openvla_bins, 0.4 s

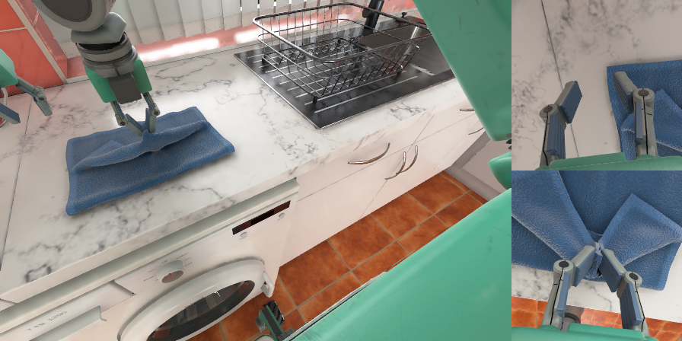R -210 -82 423, -6 57 82, 86 -39 33, 6. L -433 -112 427, -17 39 90, 86 -38 33, 40. Base. Camera 1259, 0 -65 -76

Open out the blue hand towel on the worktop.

137 150 130 126 129 128 3 128 128 128 128 128 128 89 128 128 128
